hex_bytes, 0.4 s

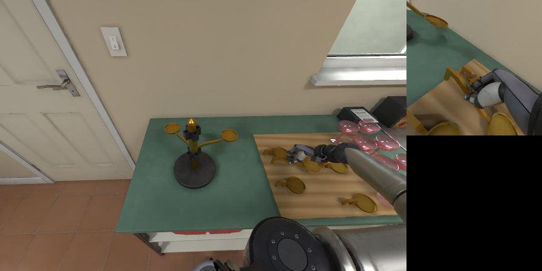R 364 565 399, -38 92 -5, -14 0 99, 2, tips 14 30 104, 17 46 105, 2 44 104, -11 42 102. Base. Head -37 46. Camera 641, 0 72 69, 100 0 0

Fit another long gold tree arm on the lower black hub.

82880079D800800800FFF7F48008078008008008008008008047F07FB800800800800800
